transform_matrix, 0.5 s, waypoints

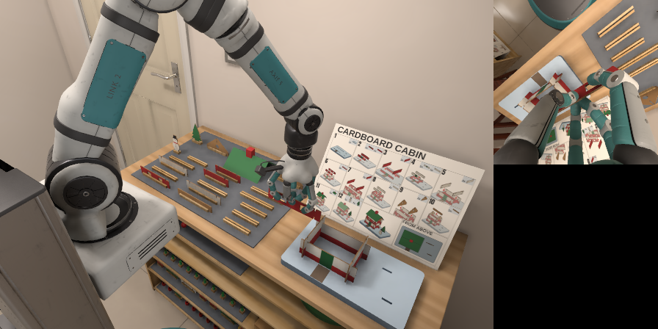R 448 -245 988, 0 1 -100, 100 -8 0, 2, tips 0 -6 146, 41 -13 147, 6 8 146, -6 8 146, -41 -13 147. Base. Camera -161 -499 1577, 67 45 -59, 55 -84 -1
matrix: 0.079 0.997 -0.003 0.448 0.997 -0.079 0.008 -0.245 0.007 -0.003 -1.000 0.988; gripper: 0.002; thumb: 0.000 -0.006 0.146; index: 0.041 -0.013 0.147; middle: 0.006 0.008 0.146; ring: -0.006 0.008 0.146; little: -0.041 -0.013 0.147
base: 0.000 0.000 0.000

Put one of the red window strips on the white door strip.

matrix: 0.080 0.997 -0.005 0.421 0.997 -0.080 -0.001 -0.360 -0.001 -0.005 -1.000 0.974; gripper: 0.000; thumb: 0.000 0.003 0.140; index: 0.040 -0.013 0.147; middle: 0.001 0.001 0.141; ring: -0.001 0.001 0.141; little: -0.040 -0.013 0.147
